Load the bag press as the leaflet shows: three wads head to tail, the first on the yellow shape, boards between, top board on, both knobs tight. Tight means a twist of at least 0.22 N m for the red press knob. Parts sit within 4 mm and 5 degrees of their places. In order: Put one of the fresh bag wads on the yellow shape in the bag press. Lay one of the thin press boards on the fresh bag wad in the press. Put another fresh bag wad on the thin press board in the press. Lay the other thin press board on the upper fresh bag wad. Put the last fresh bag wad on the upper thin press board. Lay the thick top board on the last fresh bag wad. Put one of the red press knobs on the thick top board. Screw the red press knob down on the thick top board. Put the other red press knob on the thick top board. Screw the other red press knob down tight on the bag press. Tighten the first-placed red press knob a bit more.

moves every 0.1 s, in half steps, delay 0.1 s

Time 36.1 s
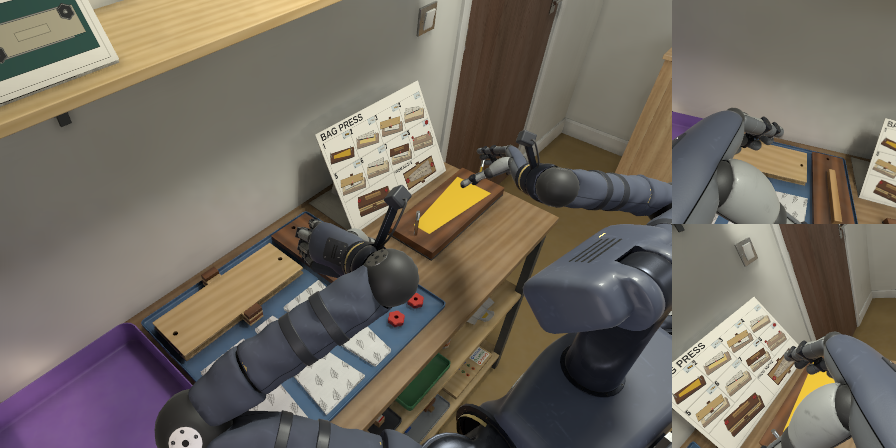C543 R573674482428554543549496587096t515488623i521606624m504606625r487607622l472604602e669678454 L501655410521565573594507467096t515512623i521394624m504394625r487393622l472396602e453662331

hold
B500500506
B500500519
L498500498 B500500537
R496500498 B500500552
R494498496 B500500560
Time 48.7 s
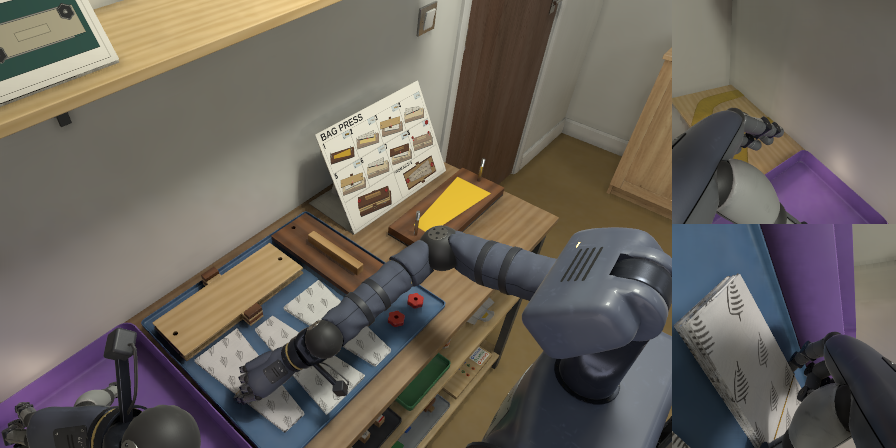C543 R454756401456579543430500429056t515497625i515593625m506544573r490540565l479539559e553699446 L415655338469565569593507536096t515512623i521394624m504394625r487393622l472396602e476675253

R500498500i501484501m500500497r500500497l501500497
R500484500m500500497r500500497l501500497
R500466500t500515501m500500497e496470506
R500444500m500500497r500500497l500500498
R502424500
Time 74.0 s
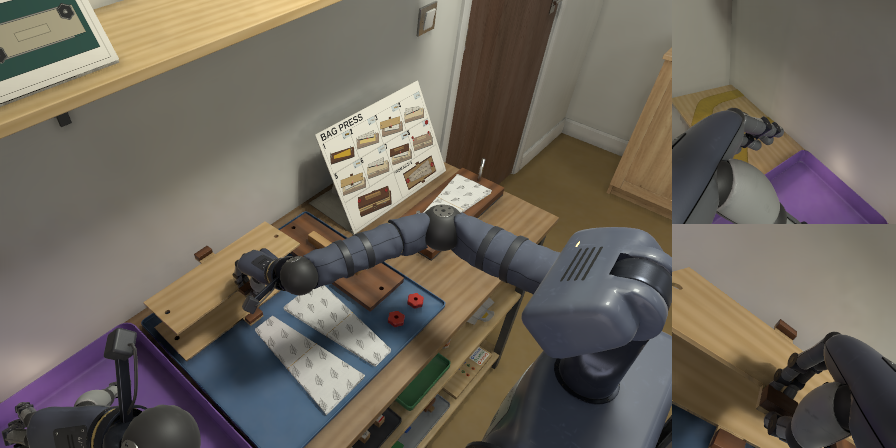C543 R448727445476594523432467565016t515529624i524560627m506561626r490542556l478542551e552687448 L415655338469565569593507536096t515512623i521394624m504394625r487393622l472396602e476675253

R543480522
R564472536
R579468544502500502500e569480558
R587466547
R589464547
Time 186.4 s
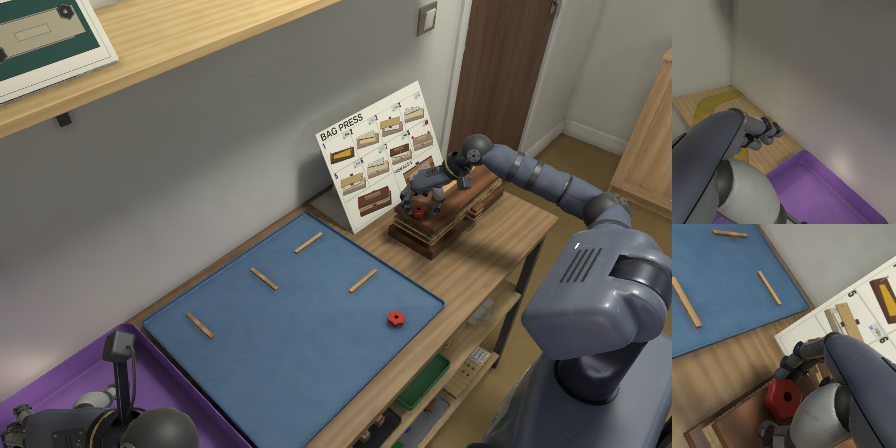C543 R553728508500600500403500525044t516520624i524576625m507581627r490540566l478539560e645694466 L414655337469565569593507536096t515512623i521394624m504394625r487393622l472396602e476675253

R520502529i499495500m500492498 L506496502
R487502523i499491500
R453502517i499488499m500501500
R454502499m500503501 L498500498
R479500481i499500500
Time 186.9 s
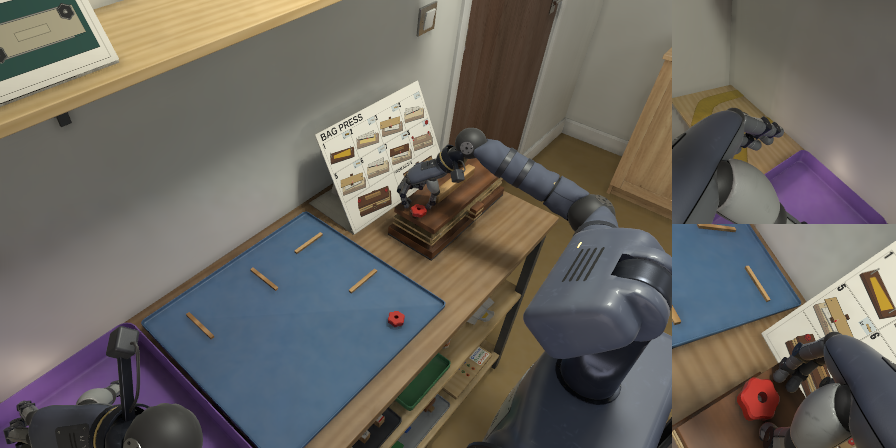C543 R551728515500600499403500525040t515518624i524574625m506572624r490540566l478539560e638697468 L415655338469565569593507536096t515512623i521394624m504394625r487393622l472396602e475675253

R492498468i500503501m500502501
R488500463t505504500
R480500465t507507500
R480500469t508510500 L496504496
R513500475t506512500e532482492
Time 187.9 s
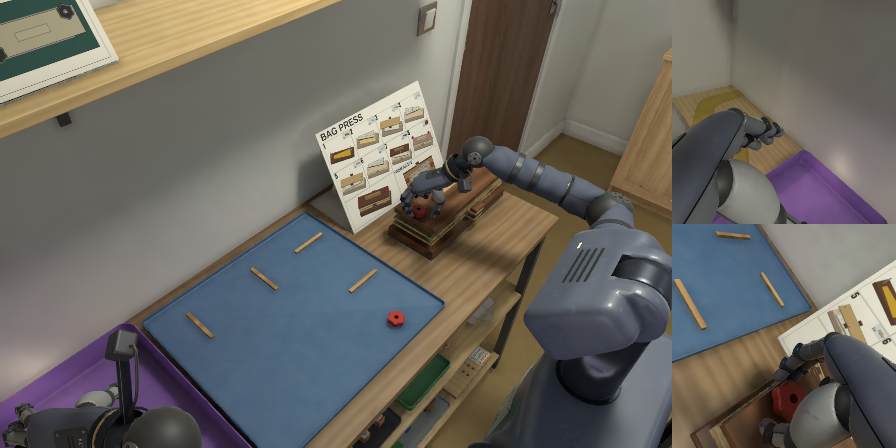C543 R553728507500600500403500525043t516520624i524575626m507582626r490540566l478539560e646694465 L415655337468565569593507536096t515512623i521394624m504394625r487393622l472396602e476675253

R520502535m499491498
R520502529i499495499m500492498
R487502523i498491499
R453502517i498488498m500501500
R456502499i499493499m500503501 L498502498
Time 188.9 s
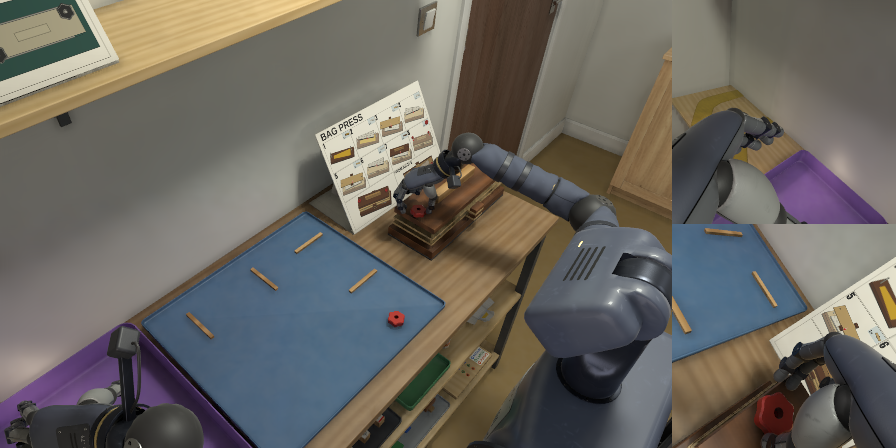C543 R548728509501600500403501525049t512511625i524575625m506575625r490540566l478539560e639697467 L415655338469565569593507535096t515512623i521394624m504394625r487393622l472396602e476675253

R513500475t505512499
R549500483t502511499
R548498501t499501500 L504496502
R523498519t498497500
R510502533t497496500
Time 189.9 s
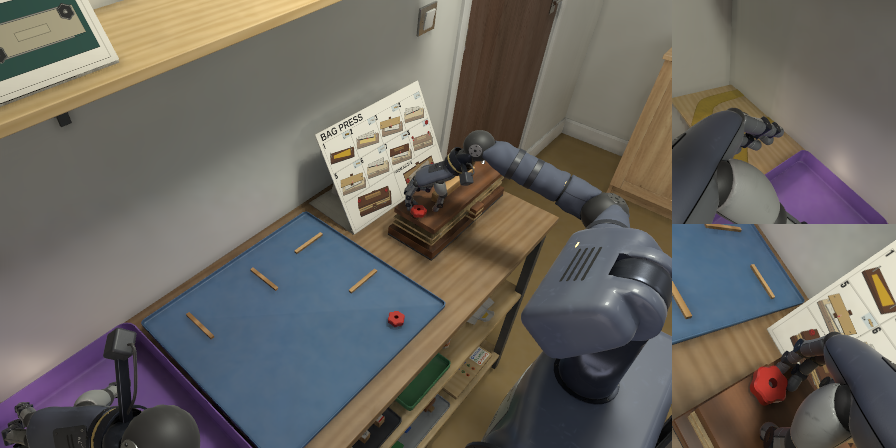C543 R556728513500600500403500525044t515519624i525584626m506572625r490540566l478539560e645695466 L415655338469565569593507536096t515512623i521394624m504394625r487393622l472396602e476675253

R471502480i499488499m501503501 L500500498
R485500489i499492499m501504501
Ri500500501
Ri500503500m500501500
R502500498i501504500
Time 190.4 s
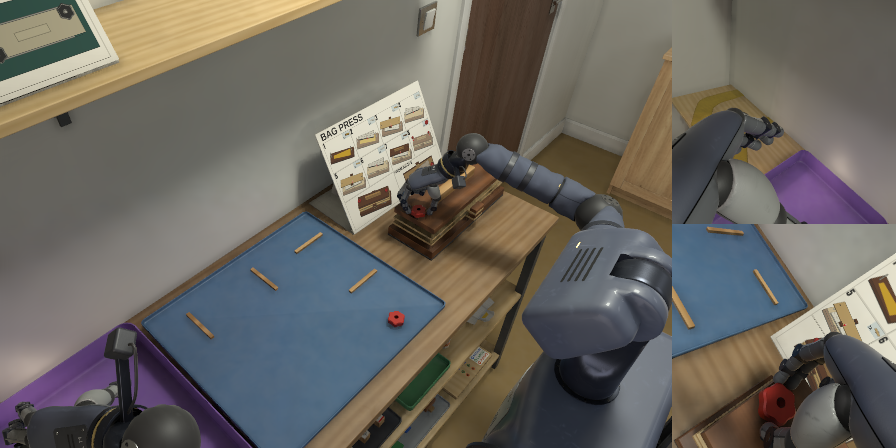C543 R551728510500600500403500526040t515519624i523572625m506575625r490540566l478539560e642696466 L415655338469565569593507536096t515512623i521394624m504394625r487393622l472396602e475675253

R509500477
R516500461
R515500481
R511500511m500495499
R510500529m500492499
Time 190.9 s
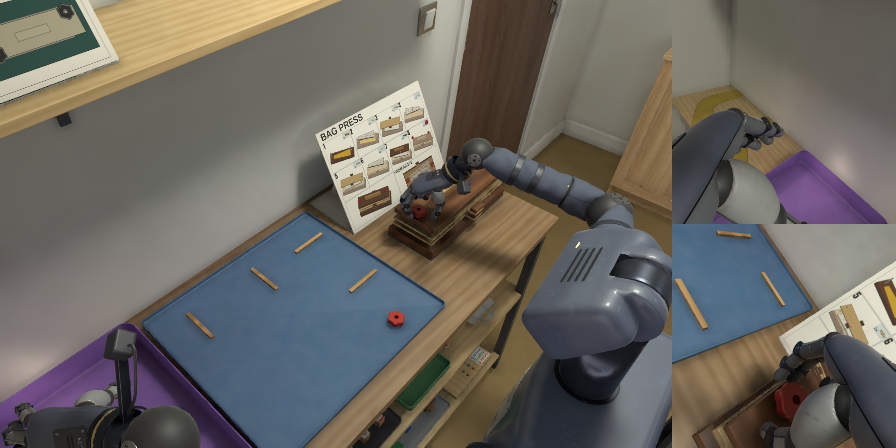C543 R553728505500600500403500525045t515519624i524575625m507581626r490540566l478539560e646694465 L415655338469565569593507536096t515512623i521394624m504394625r487393622l472396602e476675253

R512500537m499491499
R518502535m499489498
R518502529i499495500m499490498
R487500525i498492500e473506510
R455502519i498489500m499500500
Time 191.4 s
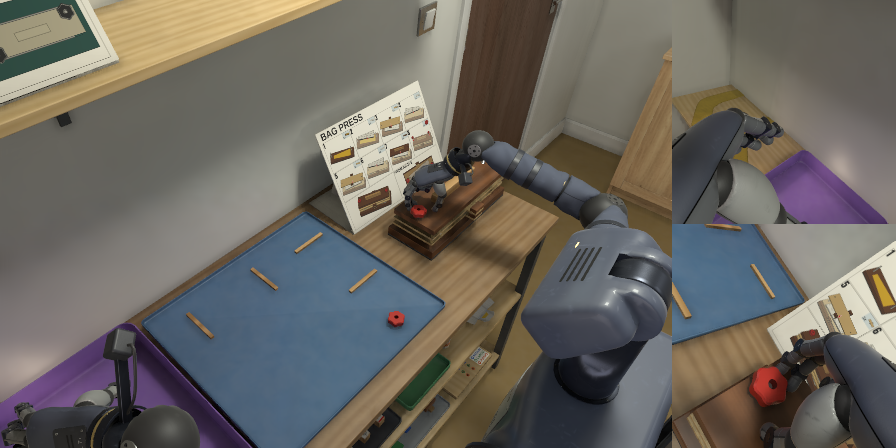C543 R555728513500600500403500525043t515519624i525581625m506571624r490540566l478539560e644695466 L415655338469565569593507536096t515512623i521394624m504394625r487393622l472396602e476675253

R458502500m500504501
R479500481i500499500m500505501
R492498468i500502500
R490500463t506504500 L502498496
R480500465t508507501
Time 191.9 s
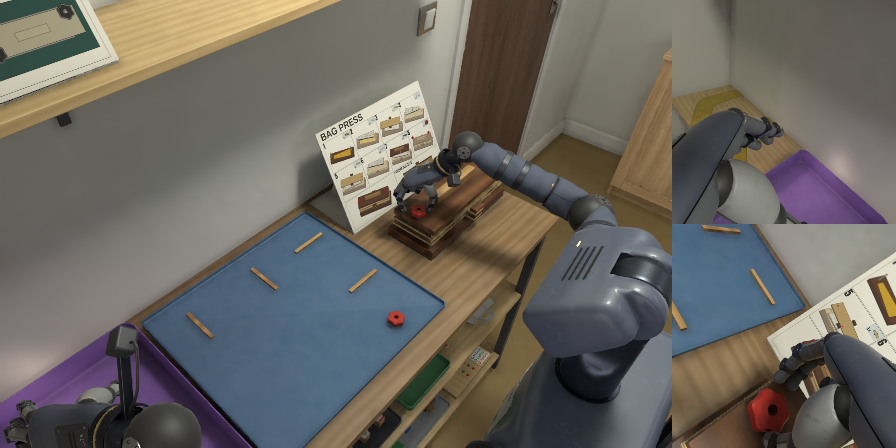C543 R549728512501600500403501525046t509513624i523573625m506575625r490540566l478539560e638697468 L415655338469565569593507535096t515512623i521394624m504394625r487393622l472396602e475675253

R480500469t508509500 L496502496
R513500475t505512500
R549500483t502510499
R548498501t499501500 L504498504
R523500519t498497500
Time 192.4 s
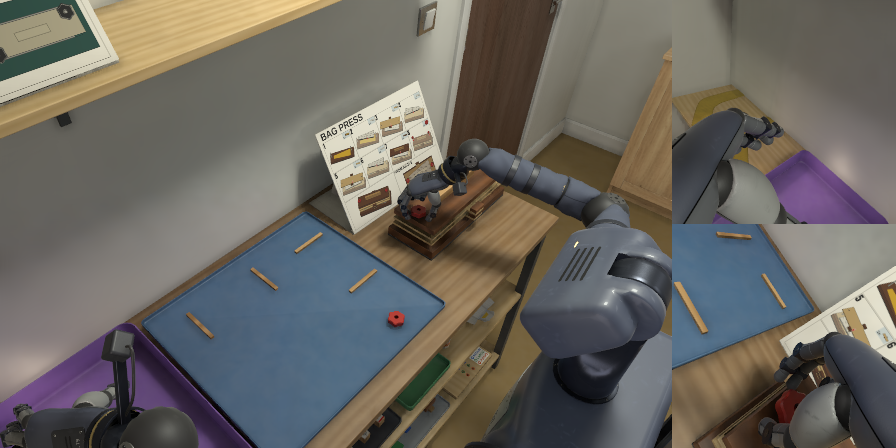C543 R551729504501600500403501525038t518522624i523575625m506575625r490540566l478539560e645695466 L414655337469565569593507536096t515512623i521394624m504394625r487393622l472396602e476675253

R510502533t497496500
R512502539m499491499
R520502535i500499500m499491498
R520502529m500492498 L506496502
R487502525i499491499
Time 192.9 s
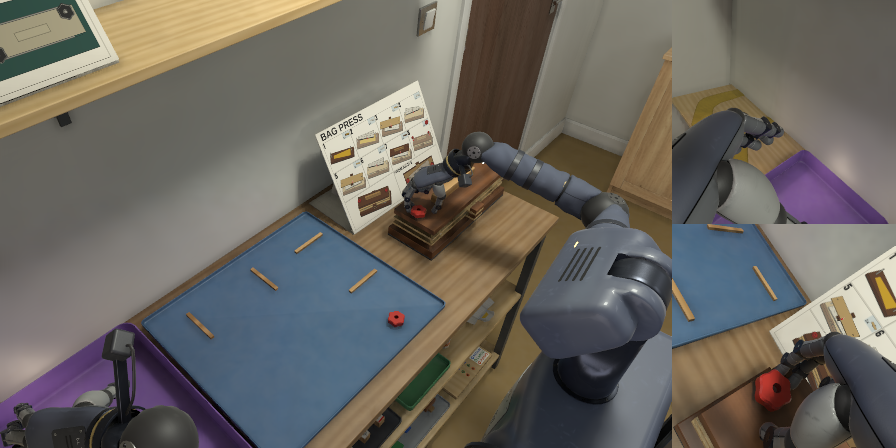C543 R555728511500600499403500525046t515519624i525582626m506576626r490540566l478539560e645695466 L414655338469565569593507536096t515512623i521394624m504394625r487393622l472396602e476675253

R453502519i498488499m501500500
R454502499m500503501 L498500498
R479500479i500500501
R492498468i501502500
R488500463t505504500
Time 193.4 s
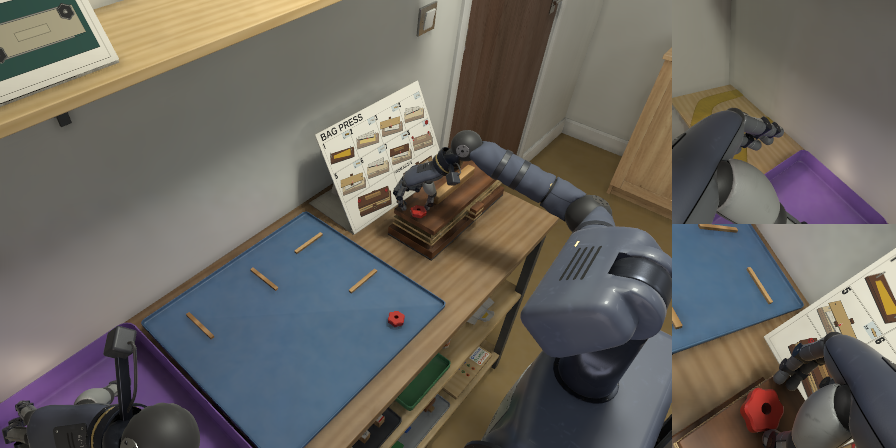C543 R549729513501600500403501526045t510514624i523573625m506574625r490540566l478539560e638698468 L415655338469565569593507535096t515512623i521394624m504394625r487393622l472396602e475675253

R480500465t507507500i500501500 L498502496
R480500471t508510500i500501500
R513500475t506512500
R549500483t503512500 L500500502
R548500501t499502500
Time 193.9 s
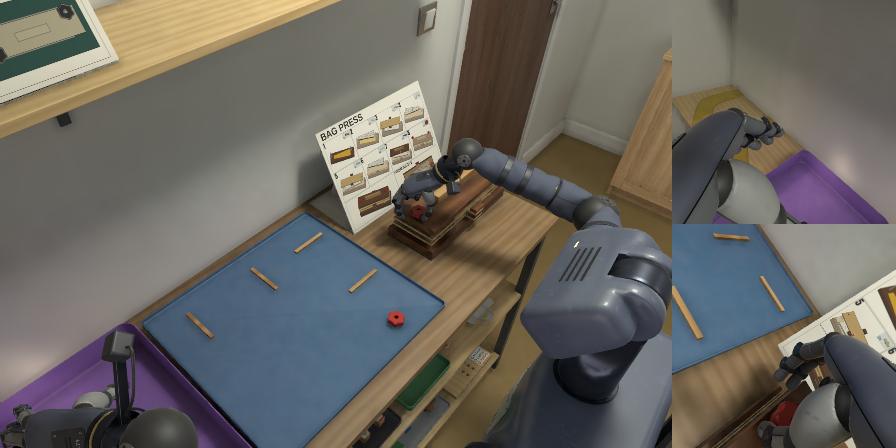C543 R549729505501600500403501525040t518520624i524575625m506575625r490540566l478539560e641697467 L414655337469565569593507536096t515512623i521394624m504394625r487393622l472396602e476675253

R523498519t497497500 L504496502
R510500531
R512502539m499491498 L498502504
R520502535m499491498
R520502529m500492498 L506496502
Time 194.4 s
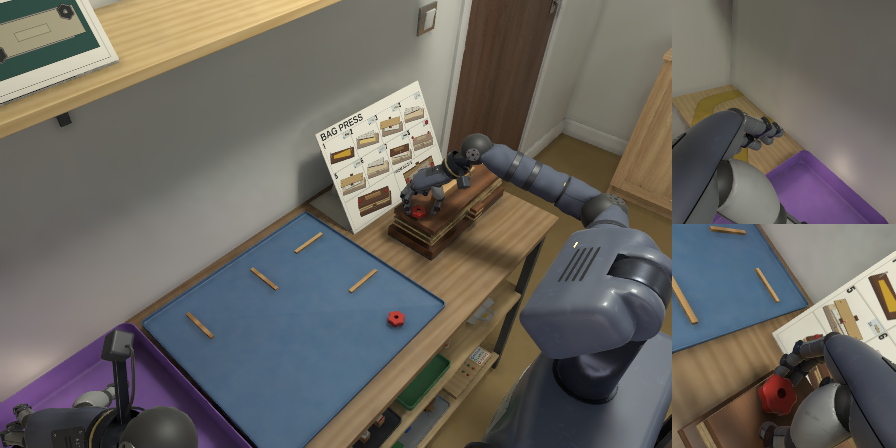C543 R554728511500600500403500525045t515519624i525581625m506578625r490540566l478539560e645695466 L414655338469565569593507536096t515512623i521394624m504394625r487393622l472396602e476675253

R487502525i498491500
R453502517i498488500m500500501
R454502499m500503501 L498502498
R479500481i500499500e496496502
R492498468i500502500m500502500
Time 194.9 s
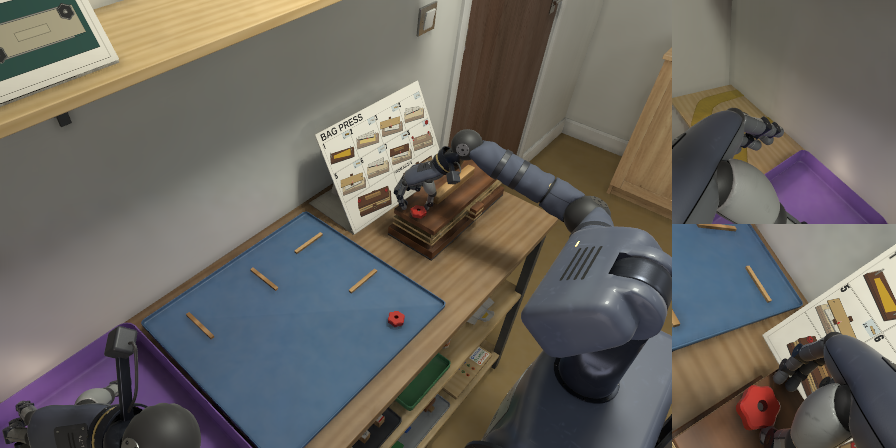C543 R549729514501600499403501526043t512515624i523572625m506574625r490540566l478539560e637699468 L415655338469565569593507536096t515512623i521394624m504394625r487393622l472396602e476675253

R488500461t505504500
R480500463t507506500i500502500
R480500471t508510500 L496502498
R513500477t506512499 L496502498
R549500483t503511499
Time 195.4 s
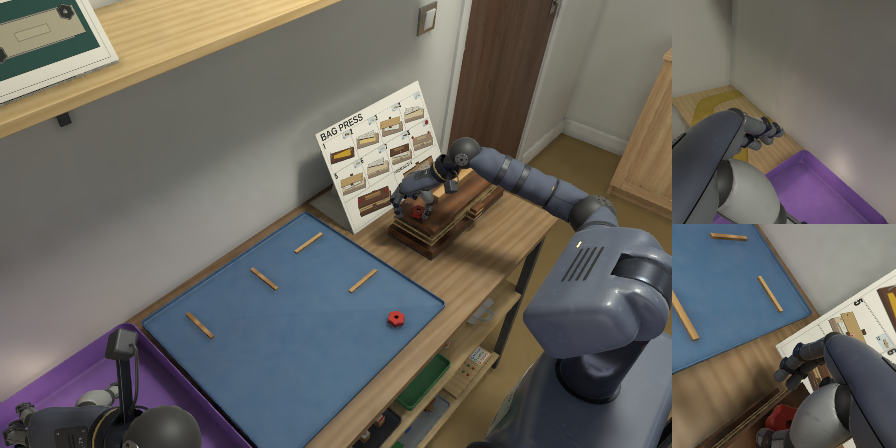C543 R547729506501600500403501525047t516513625i523575626m506575625r490540566l478539560e639698467 L415655338469565569593507536096t515512623i521394624m504394625r487393622l472396602e476675253

R548498501t499502500 L504498502
R523498519t497497500
R510502531
R512502537t498497500m499491499 L498500504
R520502535m499491499 L502498504
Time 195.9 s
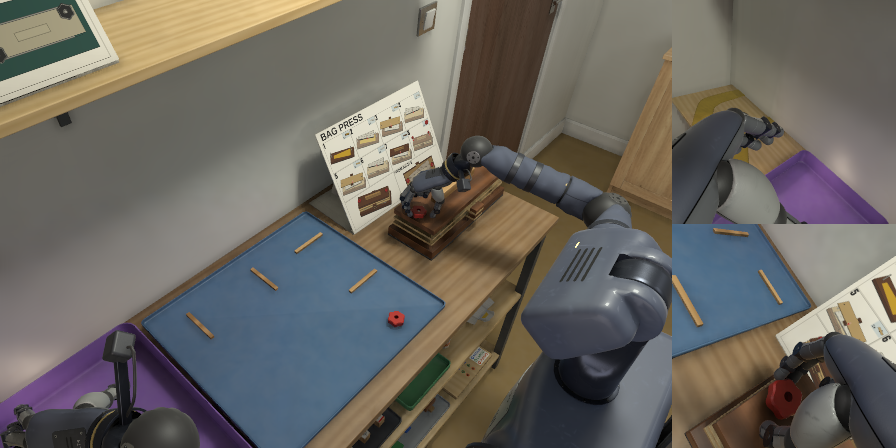C543 R553729508500600500403500525045t516520624i524578626m507581626r490540566l478539560e645694465 L414655337469565569593507536096t515512623i521394624m504394625r487393622l472396602e476675253

R522502527i499495499m499491498
R496502502i499491499
R469502482i499487499m500499499
R471502480i499488499m500503501 L500500498
R487500489i500492499m501504501 L500500496
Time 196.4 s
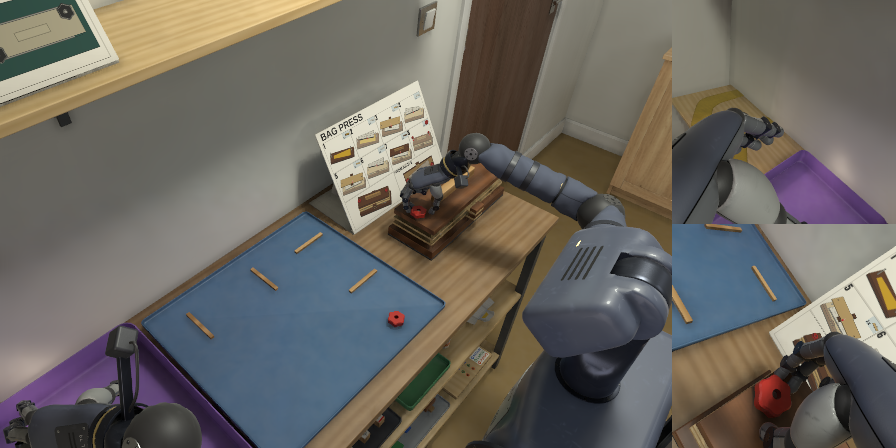C543 R552729510500600500403500525040t515519624i524574625m506572624r490540566l478539560e643696466 L415655338469565569593507536096t515512623i521394624m504394625r487393622l472396602e475675253

Ri500500501
hold
R502500496i500502500
R507500478i500502499
R514500463i500502500
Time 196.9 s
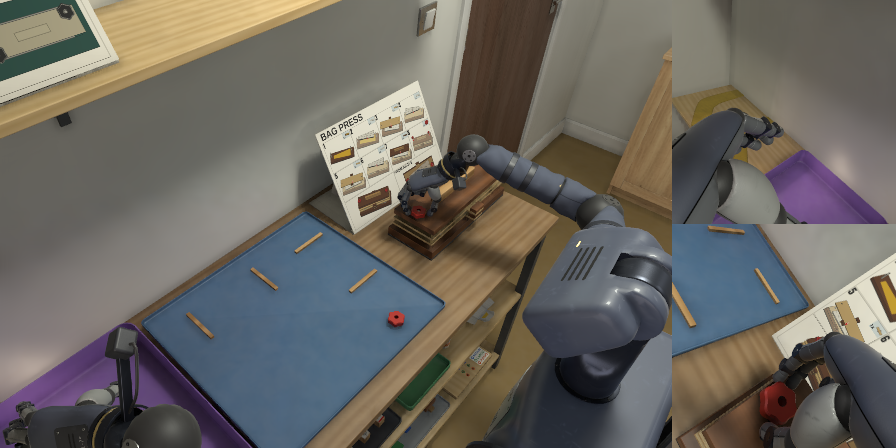C543 R552729509500600500403500525040t515519624i524573626m507575625r490540566l478539560e642696466 L415655338469565569593507536096t515512623i521394624m504394625r487393622l472396602e476675253

R515500481
R511500509m500495499
R510502529m499492499
R512502539m499491499
R520502535m498490498
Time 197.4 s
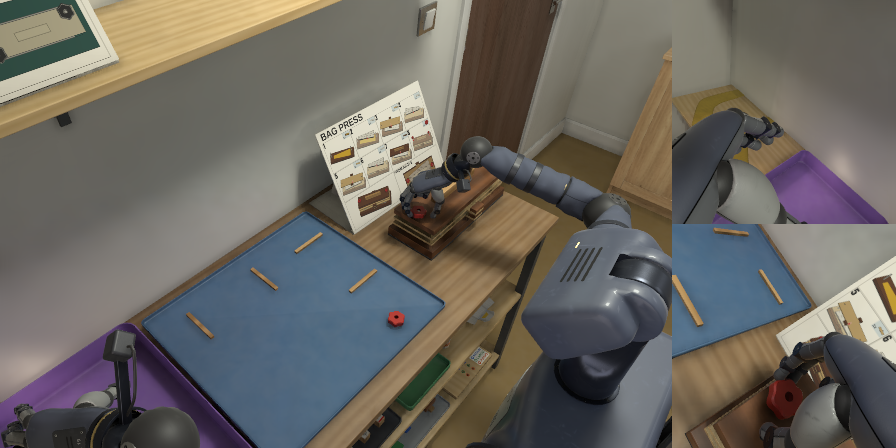C543 R553729508500600500403500525045t515519624i524578626m507580626r490540566l478539560e645695465 L415655337469565569593507536096t515512623i521394624m504394625r487393622l472396602e476675253

R520502529m499491498
R489502525i499492499 L504498502
R453502519i499489498m501500500 L502498500
R456502501i499493499m501504501
R479500481i500500501
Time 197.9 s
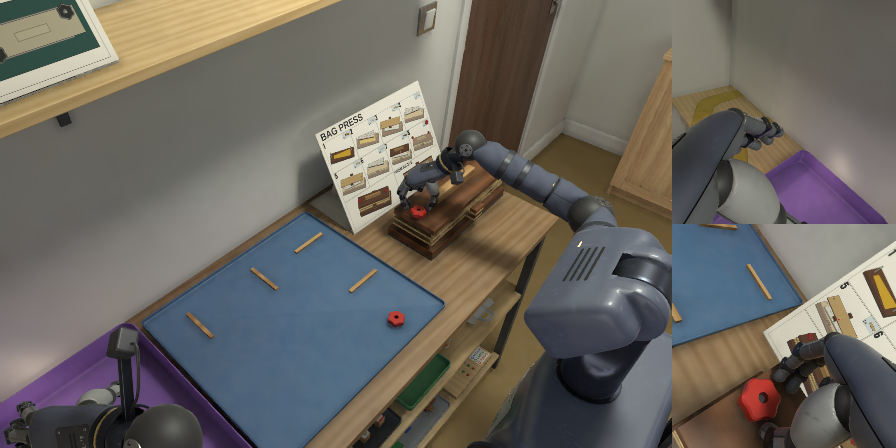C543 R551729515500600499403500525039t515519624i524574625m506571624r490540566l478539560e638698467 L415655338469565569593507536096t515512623i521394624m504394625r487393622l472396602e476675253

R492498468i500502501m500503501
R490500463t505505500 L502498496
R480500465t507507501i500501500
R480500469t508510500
R513500475t506513500
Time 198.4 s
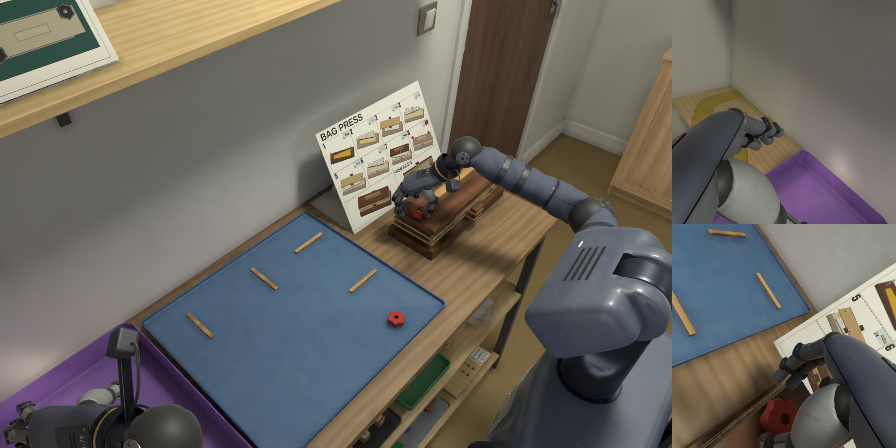C543 R548729508501600500403501525049t513511624i524574626m506575625r490540566l478539560e639698467 L415654338469565569593507536096t515512623i521394624m504394625r487393622l472396602e476675253

R549500485t503511499
R548498501t499501500 L506498502
R523498519t497497500
R510502531t497496500
R512502537m499491498 L496502504
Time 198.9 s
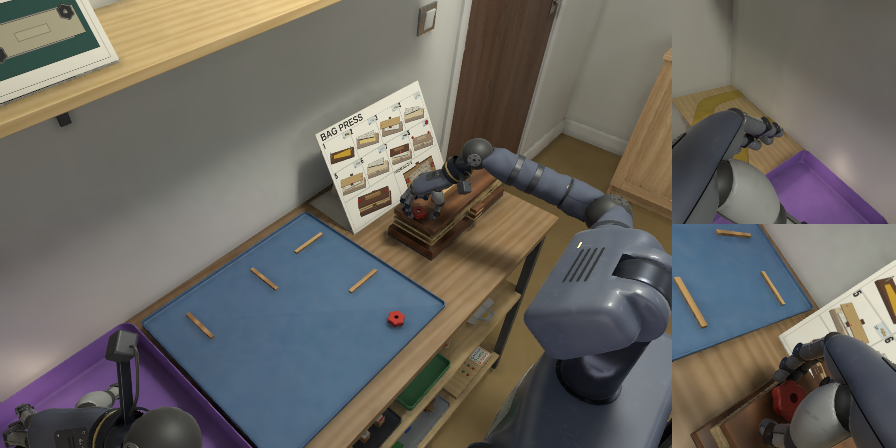C543 R553729507500600500403500525043t516521624i524575626m507582627r490540566l478539560e646695465 L415655337468565569593507536096t515512623i521394624m504394625r487393622l472396602e476675253

R520502535m499491498
R522502527m499492498e500492502
R496502502i499491499m499494498
R471502482i498488499m500499500
R471502480i499489499m500503501 L500500498
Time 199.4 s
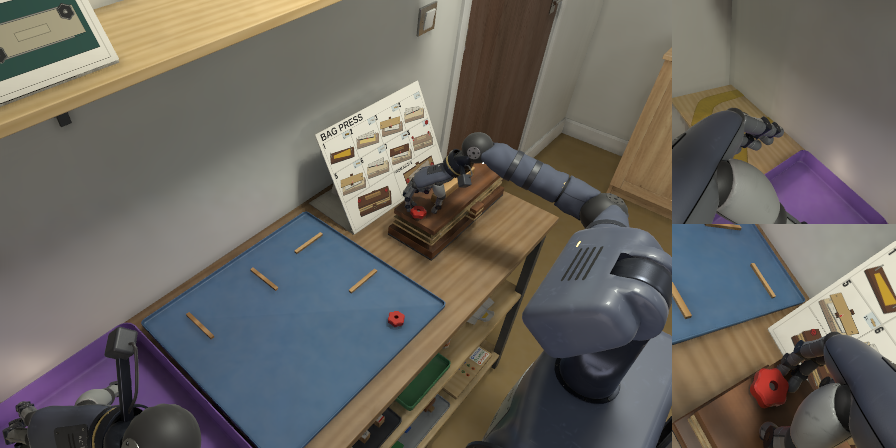C543 R554729512500600500403500526042t515519624i524580626m506571624r490540566l478539560e644695466 L415655338469565569593507536096t515512623i521394624m504394625r487393622l472396602e476675253

Ri499492499m501504501
R498498496i501500500
Ri501503500 L502498500
R500496500t500496500i501508500m500504500
R500478498502498500500t500494500i500508500m500505500
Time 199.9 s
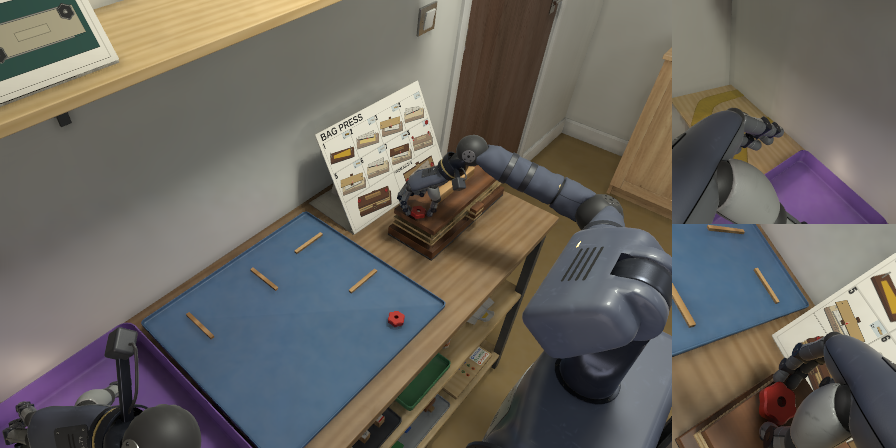C543 R551729510500600500403500526040t515519624i524573625m506575625r490540566l478539560e642696466 L415655338469565569593507536096t515512623i521394624m504394625r487393622l472396602e476675253

R497458490502496500500t500495500
R492454466506486498500
R487462441512474497500
R484474427514468499500
R484486425514468499500
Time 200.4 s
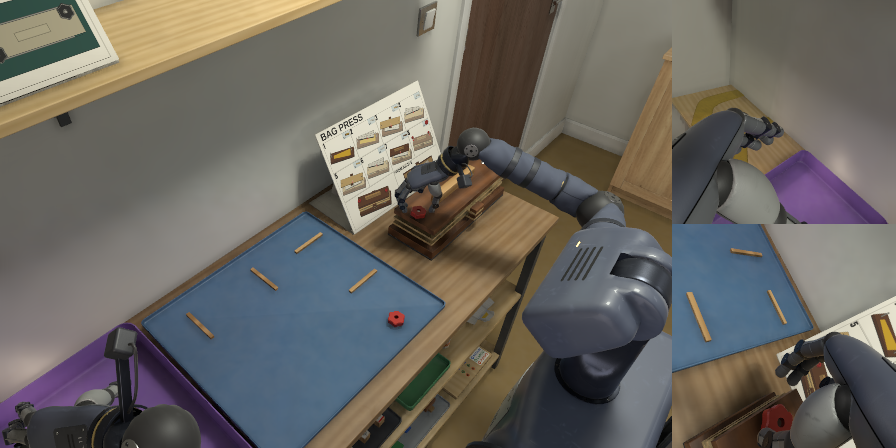C543 R549720500501600507401500511052t515514624i524580625m506580625r490540566l478539560e642694467 L415655338469565569593507536096t515512623i521394624m504394625r487393622l472396602e476675253

R484496425512468499500
R484502425512468501500
R484506425514468501500
R484512425514468501500
R484520425512468503500
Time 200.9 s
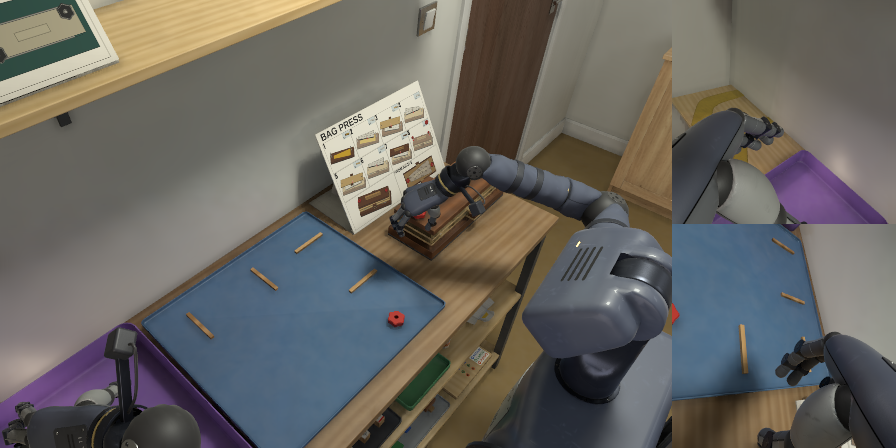C543 R545719482497598519401501483052t515514624i524580625m506580625r490540566l478539560e644694466 L415655338469565569593507536096t515512623i521394624m504394625r487393622l472396602e476675253

R486524425512468505500
R486530425512468505500
R486538427512468505500
R486544427510468507500
R486546427510468507500
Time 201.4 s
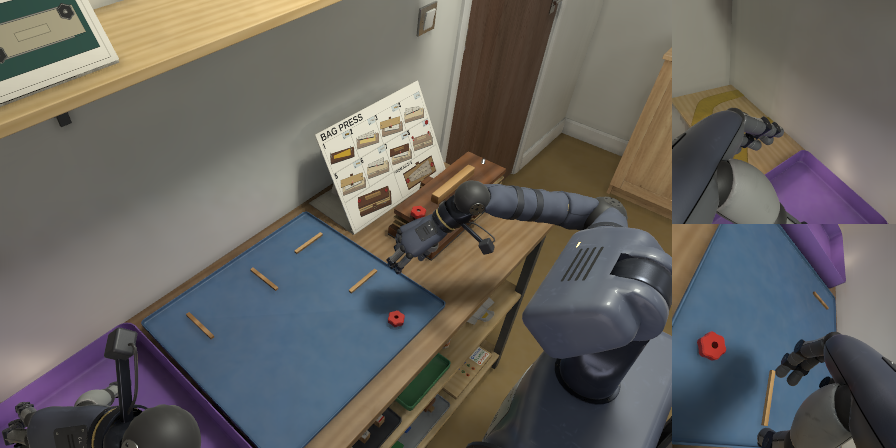C543 R540728459484594530413501451052t515514624i524580625m506580625r490540566l478539560e644697465 L415655338469565569593507536096t515512623i521394624m504394625r487393622l472396602e476675253

R486546429511468509500e494520496
R486544433511470509500e490522497
R491534446508476508500
R494524462504484506500
R497512480502492502500
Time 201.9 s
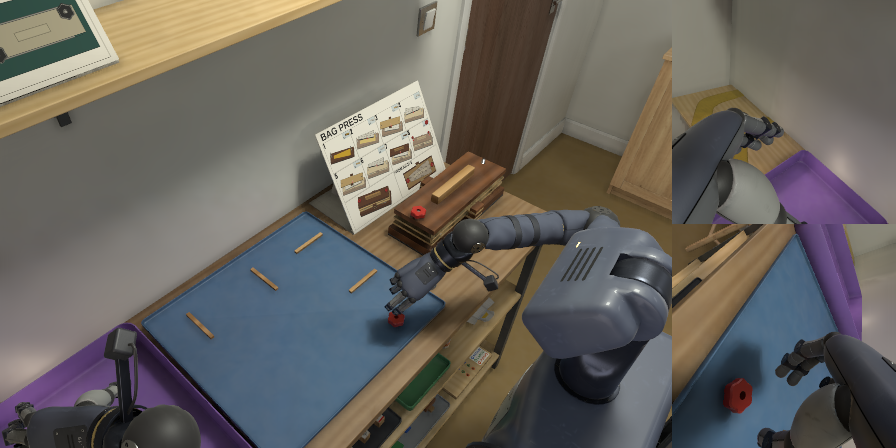C543 R536738443470590533427501431052t515514624i524581625m506580625r490540566l478539560e642703464 L415655338469565569593507536096t515512623i521394624m504394625r487393622l472396602e476675253

hold
hold
R500500502
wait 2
R498518502
R496538504
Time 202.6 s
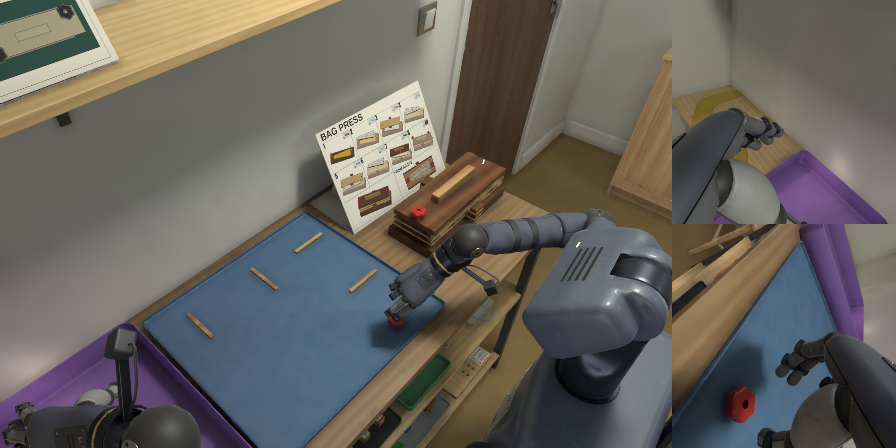C543 R535740440468589532430501429052t515514624i524581625m506580625r490540566l478539560e642705464 L415655338469565569593507536096t515512623i521394624m504394625r487393622l472396602e476675253

R494540504
R494536504
R496532504
R496530504
R498528504
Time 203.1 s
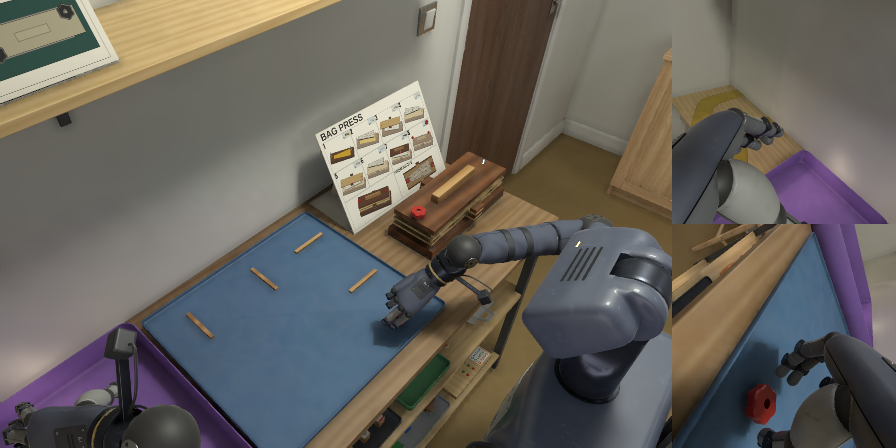C543 R534750442468589532430501429052t515514624i524581625m506580625r490540566l478539560e641708463 L415655338469565569593507536096t515512623i521394624m504394625r487393622l472396602e476675253

R498524502
R498512502
hold
hold
R500502500
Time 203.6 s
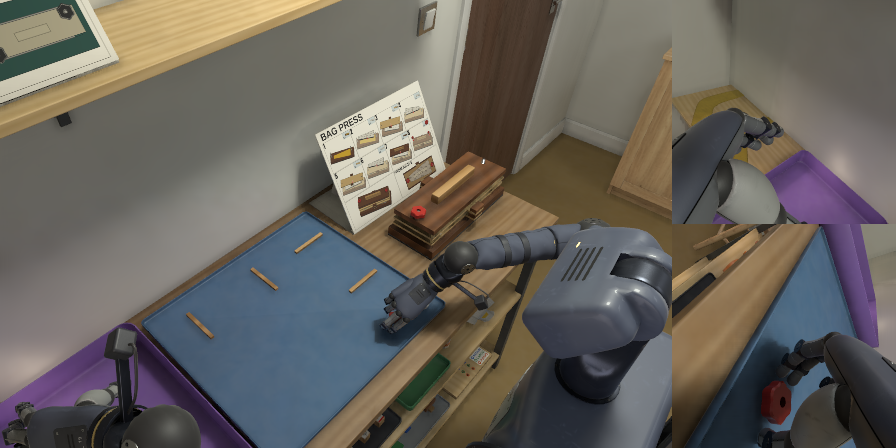C543 R533754442468589532430501429052t515514624i524581625m506580625r490540566l478539560e641710462 L415655338469565569593507536096t515512623i521394624m504394625r487393622l472396602e476675253

Rt500506500i500496500m500496500
Ri500495500m500495500
Rt500506500
Rt500504500i500495500m500495500
Rt500503500m500495500
Rt500503500i500496500m500495500
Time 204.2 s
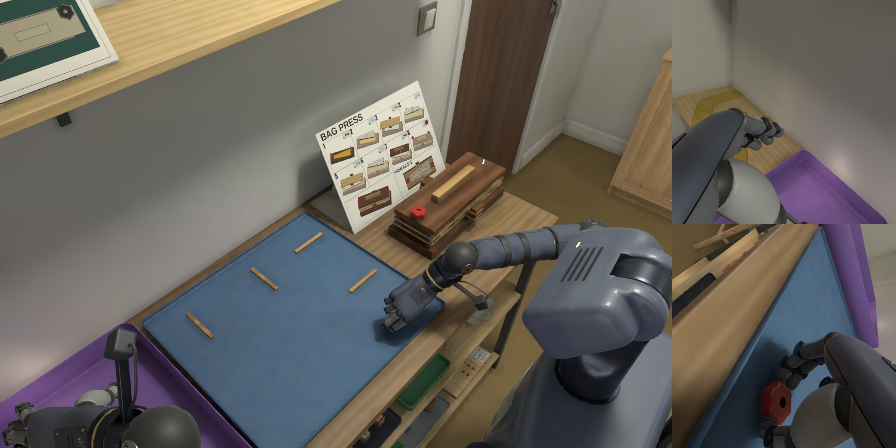C543 R533754442468589532430501429040t515520624i523576625m506574625r490540566l478539560e641710462 L415655338469565569593507536096t515512623i521394624m504394625r487393622l472396602e476675253

Rt500504500i500496500m500495500
Rt500499500m500501500
Ri501496500m500501500
Ri501496500
hold
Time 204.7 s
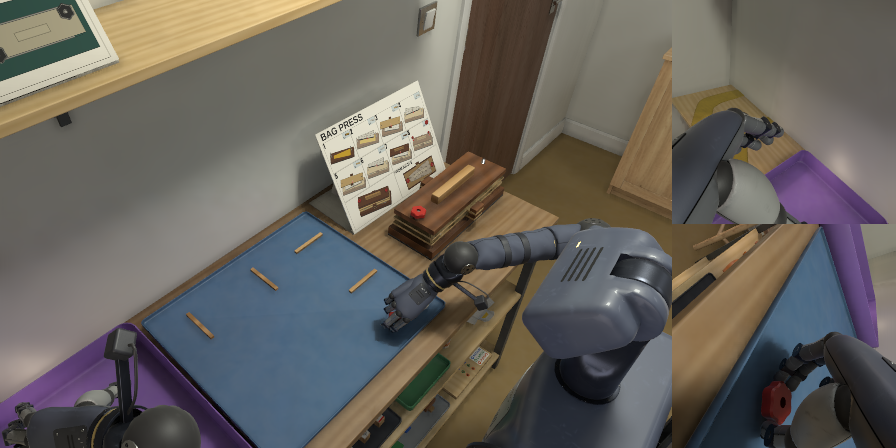C543 R533754442468589532430501429038t515520624i523572625m506573625r490540566l478539560e641710462 L415655338469565569593507536096t515512623i521394624m504394625r487393622l472396602e476675253

Ri500495500
Rt500504500i500499500m500498500
Rt501510499i500497500m500496499r500500498l501500498
Rt501515497i499495499m500493498r500500497
Rt501515497i499493499l501501497
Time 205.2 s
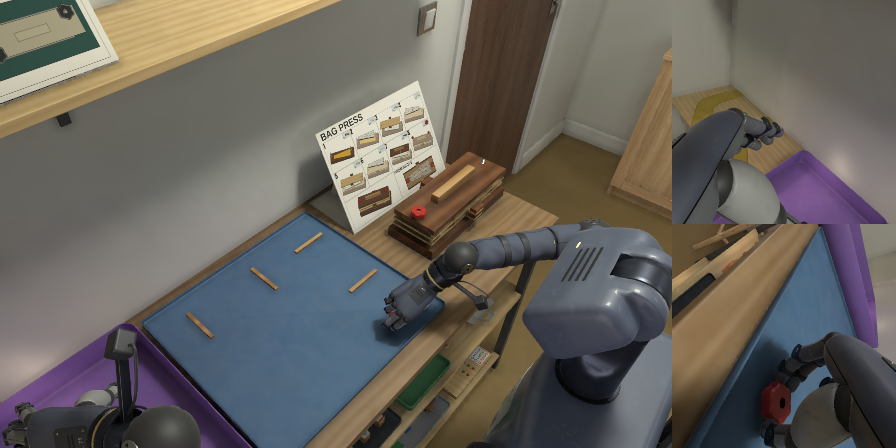C543 R533754442468589532430500429035t515521625i524571626m507571625r490540565l479539559e641710462 L415655338469565569593507536096t515512623i521394624m504394625r487393622l472396602e476675253

Rt501515497i499491498m499492498r500500497
Rt501514497r500500497l501500497
R500500502l500500498
R500484502r500500497l500500498
R500464500t501512497i500493498m500494498l500500498
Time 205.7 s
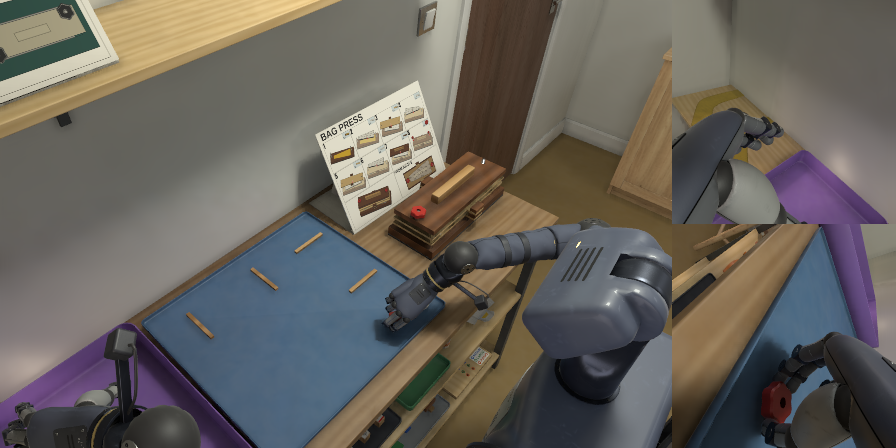C543 R533754442468589532430501429033t515522624i523570625m506570625r490540561l479540555e641710462 L415655338469565569593507536096t515512623i521394624m504394625r487393622l472396602e476675253

R498436500t500510498i500494499m500495499r500501497l500501498
R500416500l500501498
R500408500r500501498l500501498
R500410500r500501498
R500428500
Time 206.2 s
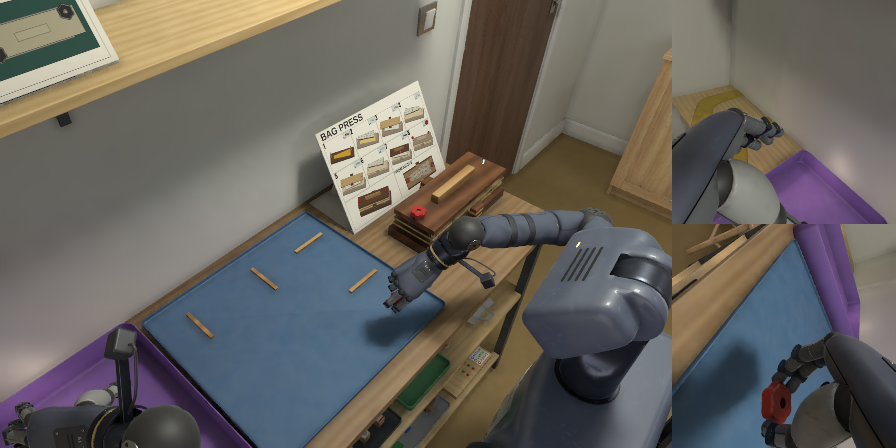C543 R533734442468589533430501429034t515522624i524570625m506571626r490541557l478541552e639705465 L415655338469565569593507536096t515512623i521394624m504394625r487393622l472396602e476675253

R500452500
R500476500t501511498i499494499r500502499l500501499
R500492500
hold
hold
R511496519500506500500
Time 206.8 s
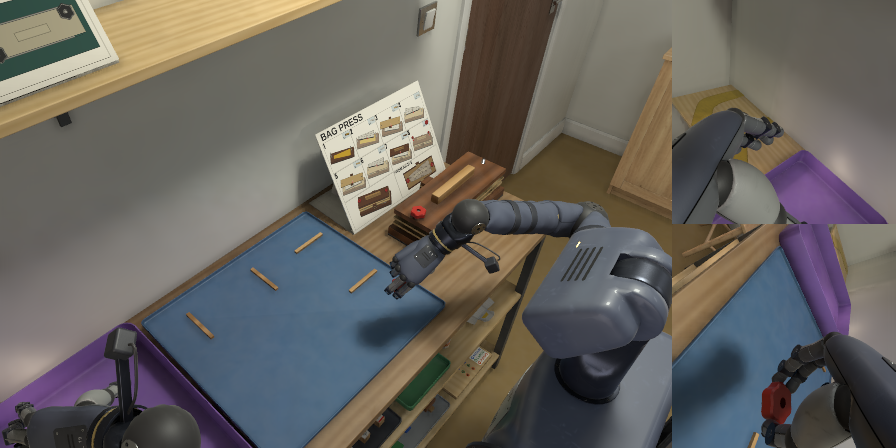C543 R533724442468589532430501429034t515522624i524570626m506571626r490543555l478542550e637702467 L415655338469565569593507536096t515512623i521394624m504394625r487393622l472396602e476675253

R525492543500514500500
R538490564500520500500
R547488577500524500500
R549486585500528500500
R549484587500528500500
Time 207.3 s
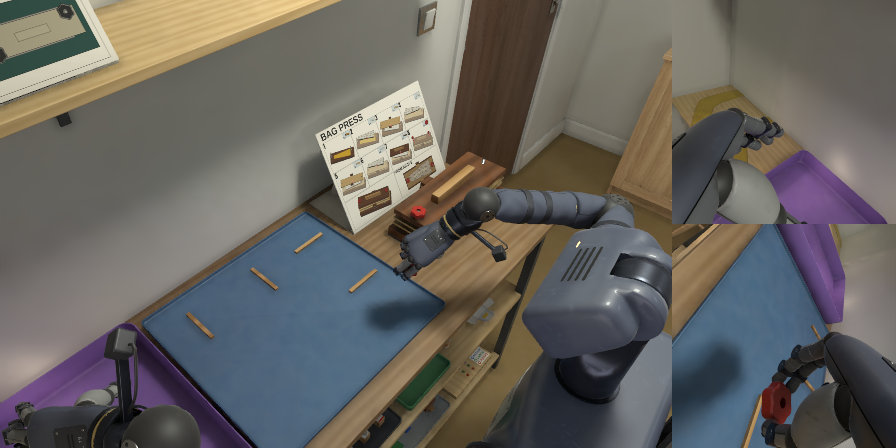C543 R540723453472589536422501437034t515522624i524570626m506571626r490543555l478542550e649693464 L415655338469565569593507536096t515512623i521394624m504394625r487393622l472396602e476675253

R551484587500528500500
R551484587500530500500
R549484587502530498500
R549486587502528498500
R551486589500528500500 L500500500
